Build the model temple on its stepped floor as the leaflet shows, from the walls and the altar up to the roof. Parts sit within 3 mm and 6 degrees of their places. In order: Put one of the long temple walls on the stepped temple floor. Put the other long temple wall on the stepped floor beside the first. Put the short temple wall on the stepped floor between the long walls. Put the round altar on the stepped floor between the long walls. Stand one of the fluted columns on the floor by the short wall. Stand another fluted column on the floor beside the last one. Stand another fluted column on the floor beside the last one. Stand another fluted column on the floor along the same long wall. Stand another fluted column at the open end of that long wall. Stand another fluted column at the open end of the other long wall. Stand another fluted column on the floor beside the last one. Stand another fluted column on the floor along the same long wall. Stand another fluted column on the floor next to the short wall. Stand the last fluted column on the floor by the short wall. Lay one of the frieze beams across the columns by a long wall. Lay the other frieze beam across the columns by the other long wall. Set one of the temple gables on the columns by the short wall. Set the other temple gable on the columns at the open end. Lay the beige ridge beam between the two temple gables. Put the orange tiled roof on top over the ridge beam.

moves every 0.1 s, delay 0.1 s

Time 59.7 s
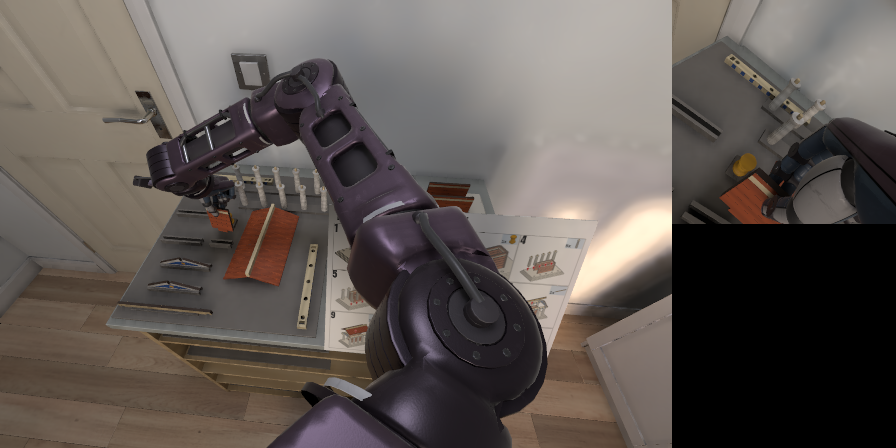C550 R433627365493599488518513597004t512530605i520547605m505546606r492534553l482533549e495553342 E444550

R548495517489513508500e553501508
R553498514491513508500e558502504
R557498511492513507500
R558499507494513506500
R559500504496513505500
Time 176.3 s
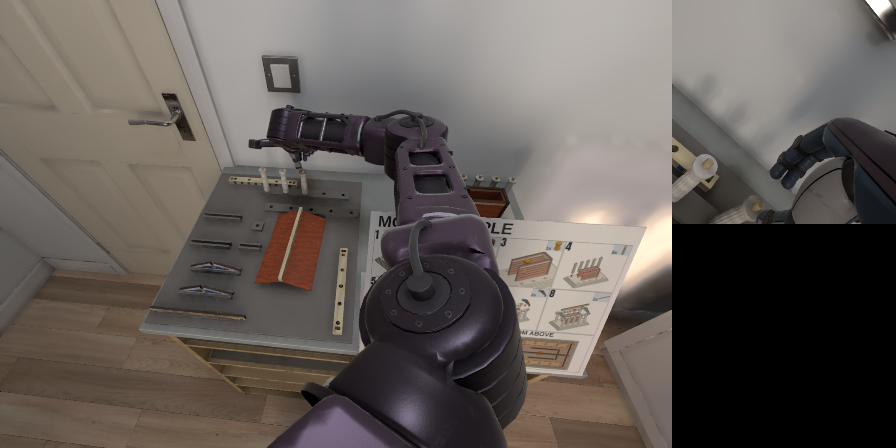C550 R476628405505600506511493599026t512520605i520558606m506558605r491534556l482533550e528573343 E444550

hold
hold
R501499498
hold
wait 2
R500509498
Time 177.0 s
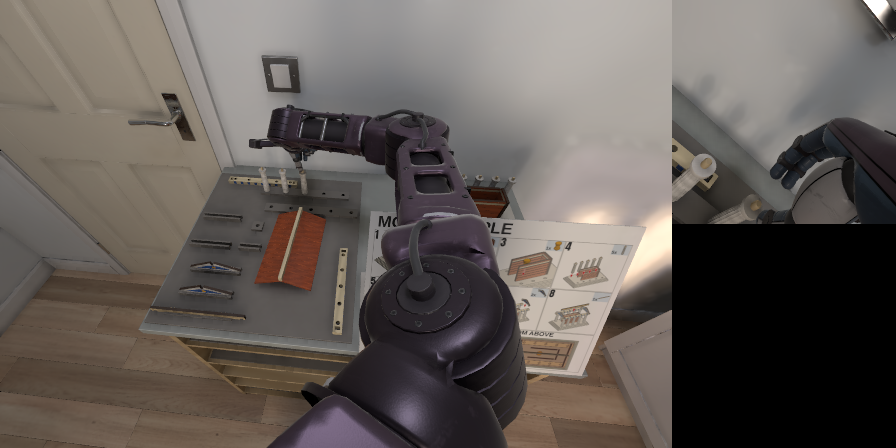C550 R476628405505600506511493599026t512520605i520558606m506558605r491534556l482533550e529572343 E444550

R500517498500500501500
R499521499
R500519499t501506500i500494500m500495500
R500514498
R500508498t500506500i500494500m500494500
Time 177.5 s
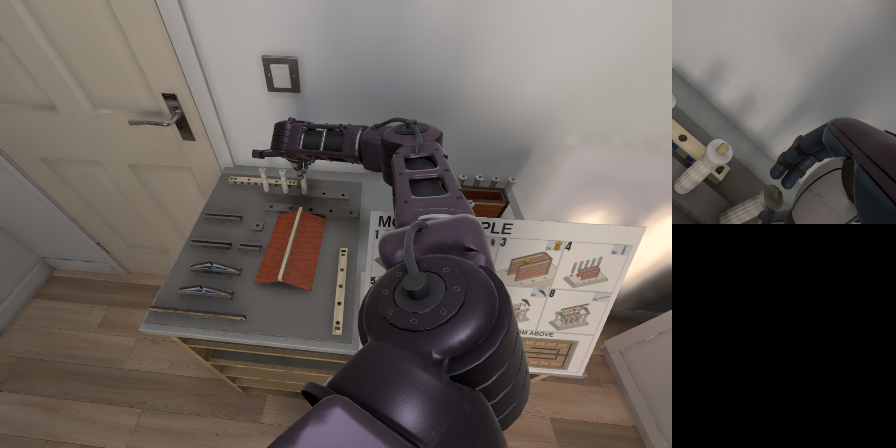C550 R476635405504600506511493599023t512521605i520557606m506557605r491534556l482533550e527575342 E444550

Rt500505500i500494500m500494500
R500500499t500505500i500494500m500494500
Ri500493500m500494500
Rt500504499i500497499m499498499r500500499
Rr500500498l500500499
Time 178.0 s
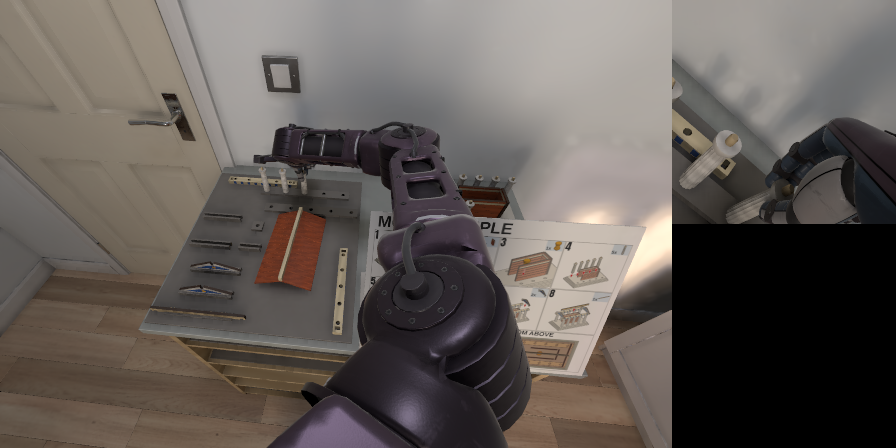C550 R476638405504600506511493599010t512527605i520549607m506549606r491534556l482533550e527577342 E444550

Rl500500498
Ri499499499m500499499r500500498
R500496499
R500490499t501503499
R505485497500502500500
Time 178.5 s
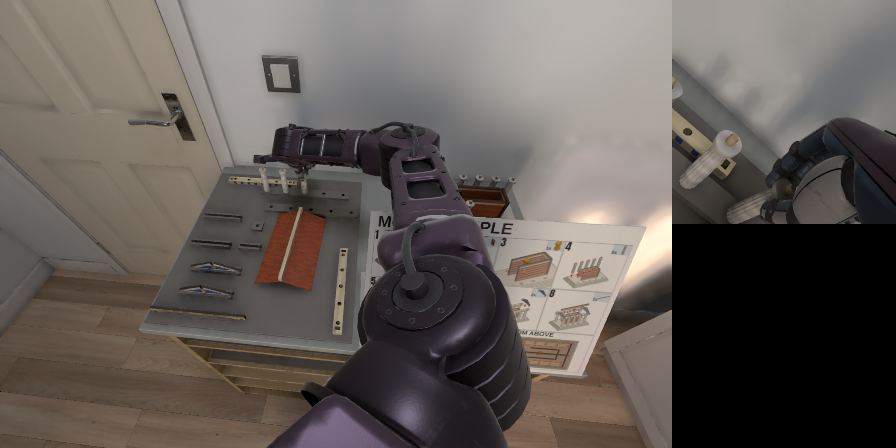C550 R476638405504600506511493599009t512528605i520549606m505550606r491534553l482533548e527576342 E444550

R516482495499504500500
R530483490499506500500t500503499
R544486485499509501500
R551490480499510501500
R553492477499509500500
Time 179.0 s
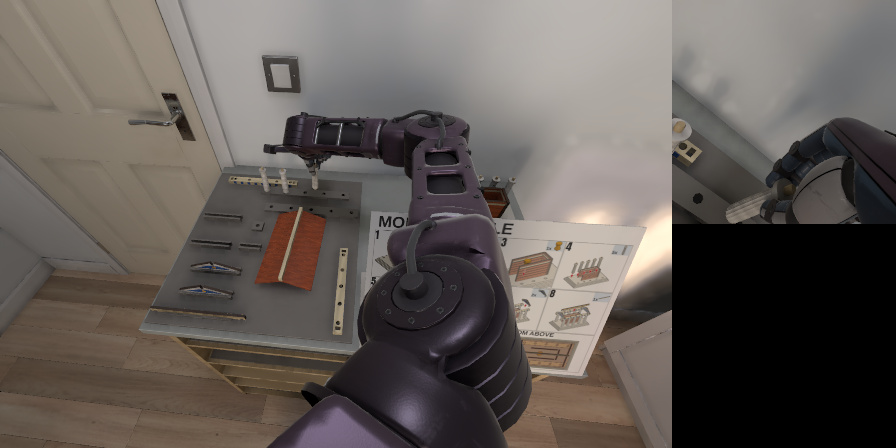C550 R488630402504600505519494598009t513528605i520549606m505550605r491534553l482533548e538571341 E444550

R553493475499509500500
R553494474499509501500
R552494474499510501500
R552495474499511500500
R551495473499512500500e528472478
